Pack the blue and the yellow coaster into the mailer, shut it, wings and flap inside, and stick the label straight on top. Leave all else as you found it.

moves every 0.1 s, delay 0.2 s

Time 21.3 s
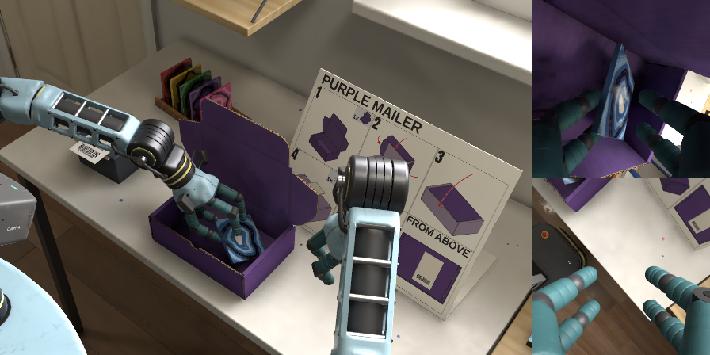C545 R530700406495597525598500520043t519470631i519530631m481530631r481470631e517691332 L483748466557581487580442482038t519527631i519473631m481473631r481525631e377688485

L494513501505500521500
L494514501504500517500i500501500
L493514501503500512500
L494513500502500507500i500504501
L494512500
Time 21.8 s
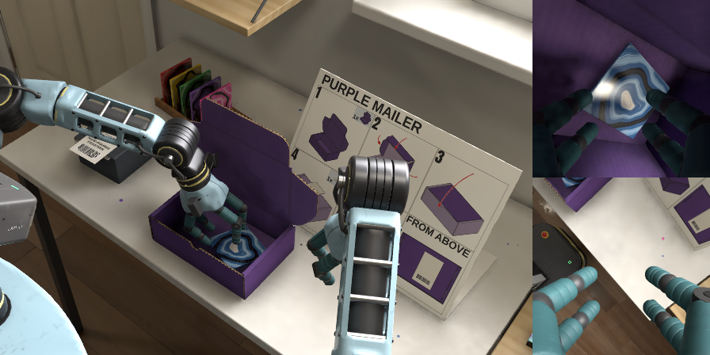C545 R530700406495597525598500520043t519470631i519530631m481530631r481470631e518690332 L480754467530595493593470479047t519530631i519467630m481469631r481530631e389686480

L496511500
L496507501i500501500m500501500
L494493501
L492475502
L492455501
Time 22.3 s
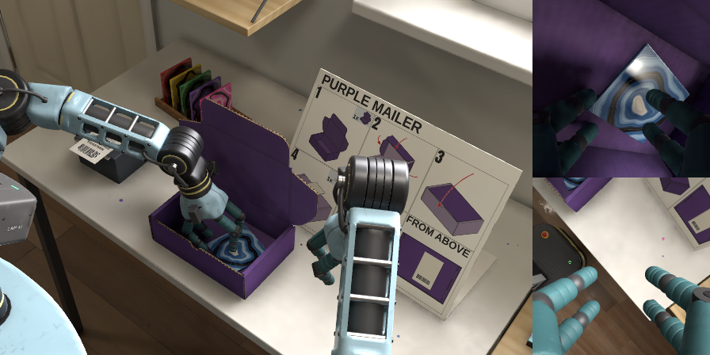C545 R530700406495597525598500520043t519470631i519530631m481530631r481470631e517690332 L479758467527596494594473479044t519530631i519470631m481469631r481530631e390687480

L495443501
L498446500
L499458499
L499476500
L499489500
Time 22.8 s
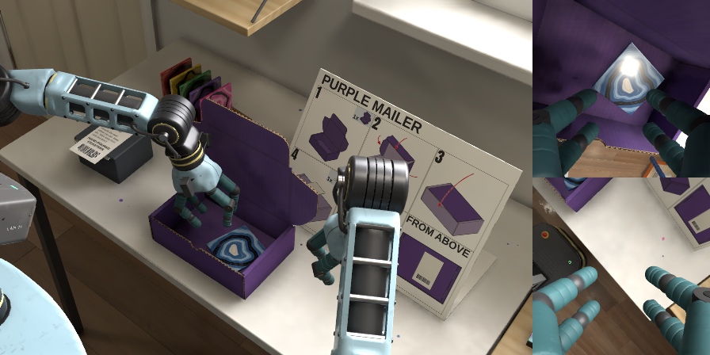C545 R530700406495597525598500520043t519470631i519530631m481530631r481470631e518690332 L477738468527596494594472479044t519530631i519470631m481470631r481530631e386681479

hold
hold
hold
L485501509505502499500t500493500i500506500m500506500r500494500e486494501
L471502520511504498500t500487500i500512500m500512500r500488500
L455501534517507498500t500487500i500512500m500512500r500488500
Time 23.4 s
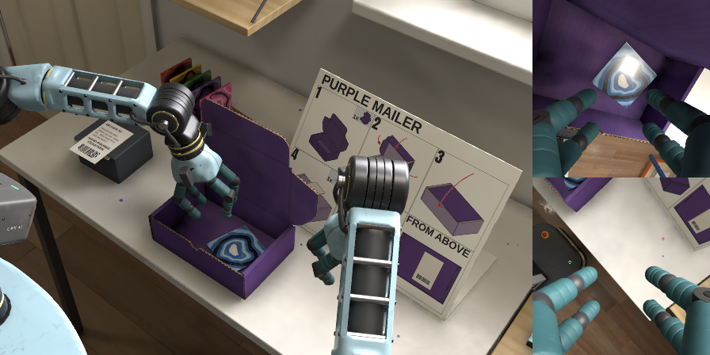C545 R530700406495597525598500520043t519470631i519530631m481530631r481470631e517690332 L477735468527596494594473479044t519530631i519470631m481470631r481529631e385680478

L447498543521508497500t500494500i500510500m500510500r500494500
L446496551522509497500t500496500m500505500r500495500
L448494556522508497500t500496499i500504499m500503499r500495499e442505504
L453494560521508497500t500489496i500512495m500511496r500486495e446510503
L458493563519508497500t500499500i500501500m500501500r500499500e451515502
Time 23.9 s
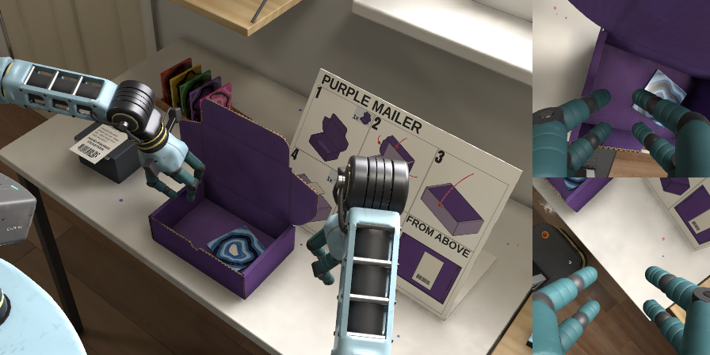C545 R530700406495597525598500520043t519470631i519530631m481530631r481470631e517690332 L460735482531594514590475464018t519517632i519483631m481483631r481518631e366678481

L464495567518508498500r500502501e459519502
L469497570517508498500m500496502e466521502
L475500573517508498500e475524504
L480503574516508498500t500501500e482527507
L485507575515507498500
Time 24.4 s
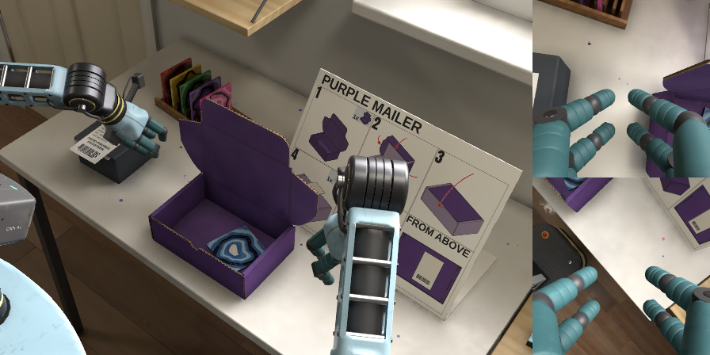C545 R530700406495597525598500520043t519470631i519530631m481530631r481470631e517691332 L443733510539586534583483448012t519514631i519486631m481486630r481514631e346684482

L488511576514507498500
L492514576514508499500
L495516574513508499500
L498515561511506499500
L499512544509504499500
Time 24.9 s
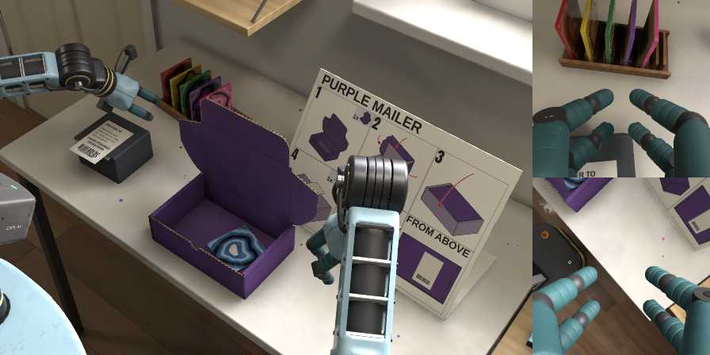C545 R530700406495597525598500520043t519470631i519530631m481530631r481470631e518690332 L437736542546576545576493435013t519515631i519485631m481485631r481515631e342694485

L499506525
hold
hold
hold
hold
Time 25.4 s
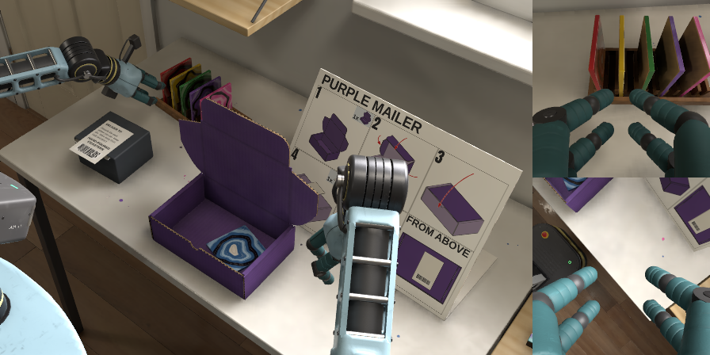C545 R530700406495597525598500520043t519470631i519530631m481530631r481470631e518690332 L437741560549571550571500430014t519515631i519485631m481485631r481515631e347698488

L507503506
L513506513
L518508518
L520508519
L520507519
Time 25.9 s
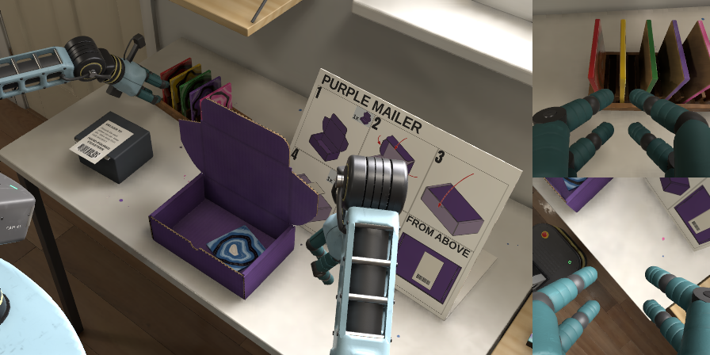C545 R530700406495597525598500520043t519470631i519530631m481530631r481470631e517690332 L439742563549571550571500430014t519515631i519485631m481485631r481515631e350698489

L519507518
L516506516
L512505513
L507502508
hold
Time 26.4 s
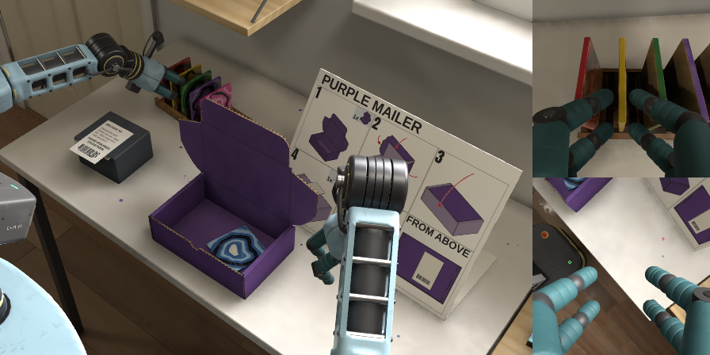C545 R530700406495597525598500520043t519470631i519530631m481530631r481470631e518690332 L447745571549571550571500430014t519515631i519485631m481485631r481515631e363701491

hold
hold
Lt500495500i500505500m500505500r500495500
L500500499
Lt500495500i500505500r500495500
Lt500495500i500505500m500505500r500495500
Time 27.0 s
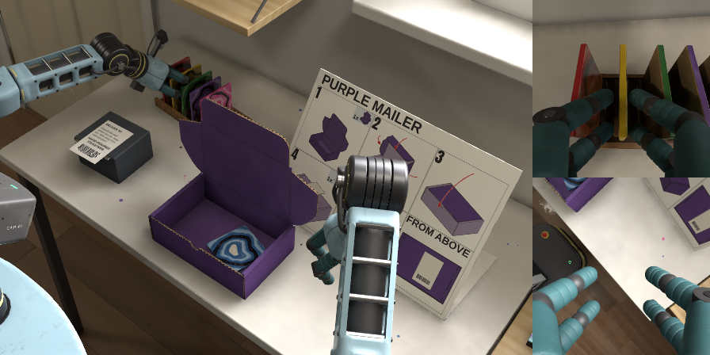C545 R530700406495597525598500520043t519470631i519530631m481530631r481470631e517690332 L449746572549571551572500430012t519514631i519486631m481486631r481514631e367703491

Lt500499500i500501500m500505500r500499500
L499500500t500494497i500509496m500509496r500491496
Lt500483490i500526485m500525485r500475485
Lt500474483i500537472m500536472r500463472
Lt500473482i500539469m500538469r500461469
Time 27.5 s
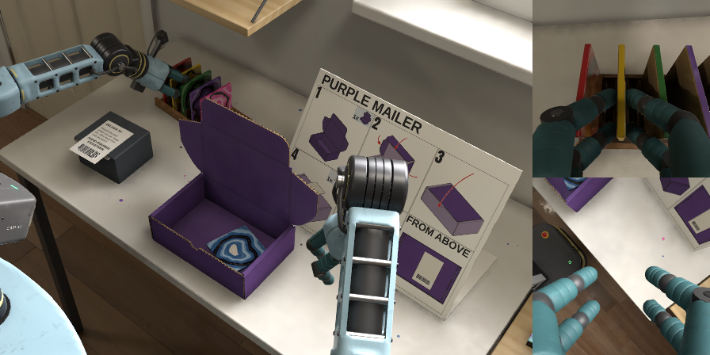C545 R530700406495597525598500520043t519470631i519530631m481530631r481470631e518690332 L449746572549571551572500430004t519510631i519490631m481490632r481510631e367703491

Lt500474483m500537470r500462470
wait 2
L500498499
L500492499
L499485499
L496478496501500499500
L491476492502500498500e486486497
L478479480504500496500e460484495
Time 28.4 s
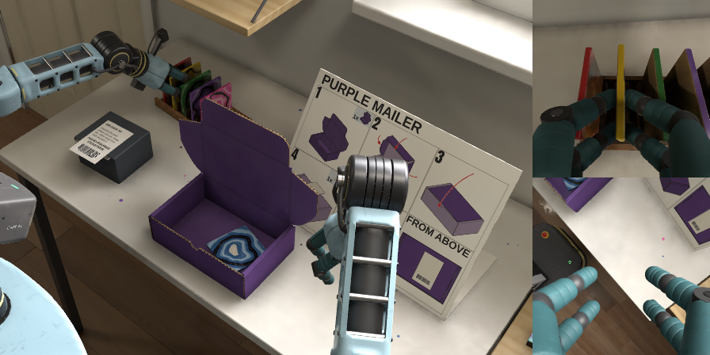C545 R530700406495597525598500520043t519470631i519530631m481530631r481470631e517690332 L449743573549571551572500430000t519507630i519491630m481492630r481508630e367701491

L467483465506500494500
L465479451502498494500
L471471443496497496500
L482461438487495500500
L491457434479493502500
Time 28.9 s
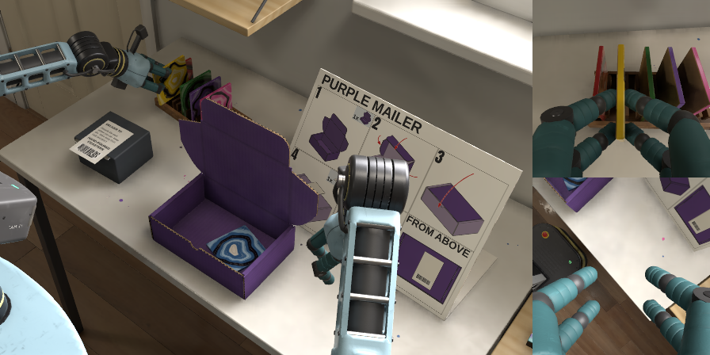C545 R530700406495597525598500520043t519470631i519530631m481530631r481470631e518690332 L440735563553565555572500431000t519507630i519491630m481492630r481508630e349696488

L497459429474492501500e495479490
L499466424471492499500e497481491
L500475421470492496500e494487492
L502484419469493494500e492495494
L507493419469494491500t500475484m500537470e491499495
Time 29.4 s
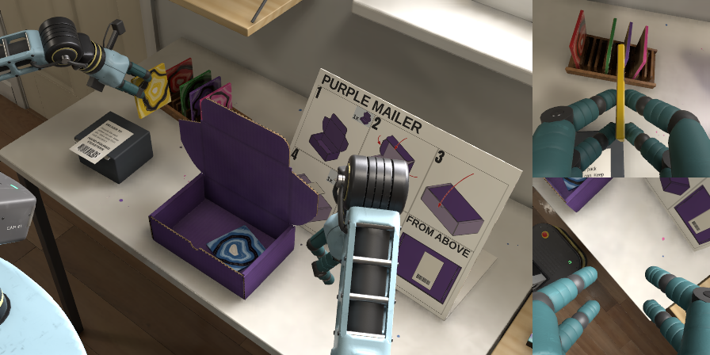C545 R530700406495597525598500520043t519470631i519530631m481530631r481470631e518690332 L436719534549577541579481441000t519507630i519491630m481492630r481508630e339690482

L513500419470495490500
L521506421471496489500
L528510424473498489500
L538513430476499489500
L547514436479500490500e527491507
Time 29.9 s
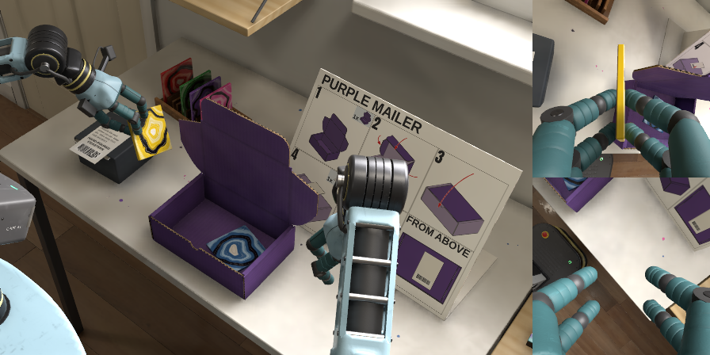C545 R530700406495597525598500520043t519470631i519530631m481530631r481470631e518691332 L440717500557581511579450464000t519507630i519491630m481492630r481508630e336689480

L557513444483501492500e543484508
L562511451486502494500e554482507
L556508464491502496500
L543504475494501497500
L524501487
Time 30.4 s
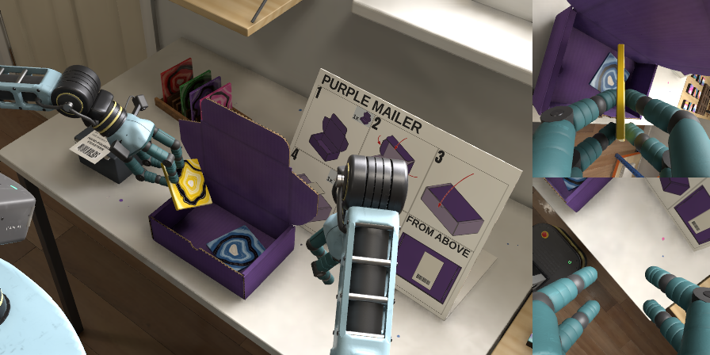C545 R530700406495597525598500520043t519470631i519530631m481530631r481470631e518690332 L461722473566574489572433481000t519507630i519491630m481492630r481508630e348685483

hold
hold
hold
hold
L505512501
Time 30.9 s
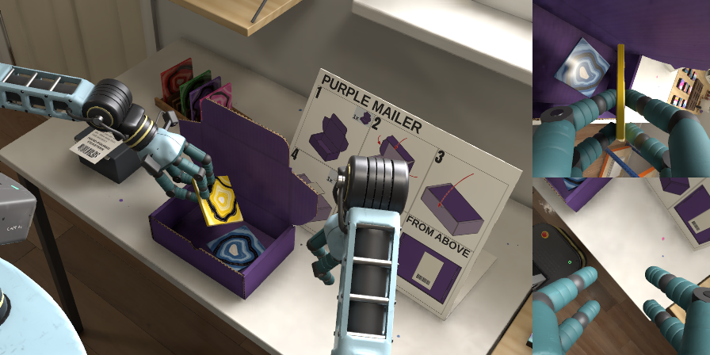C545 R530700406495597525598500520043t519470631i519530631m481530631r481470631e518690332 L473723467568572485570430484000t519507630i519491630m481492630r481508630e359682483

L510526501
L514540502
L516545502
L514540501
L510531500e517506502
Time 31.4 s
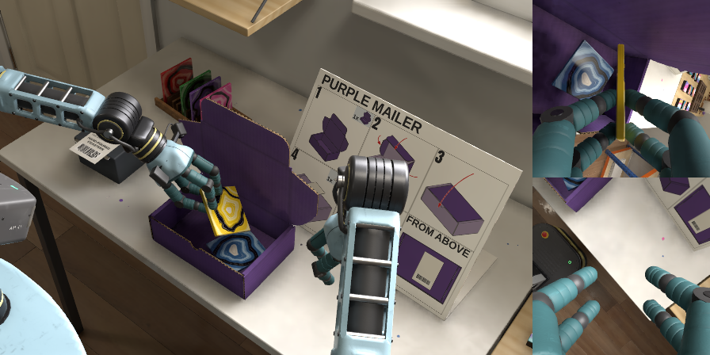C545 R530700406495597525598500520043t519470631i519530631m481530631r481470631e517690332 L477732467568572485570430484000t519507630i519491630m481492630r481508630e363684485

L506520500e512503500
L504513500
L502507500t500476485i500539468m500537469
L500503500
hold
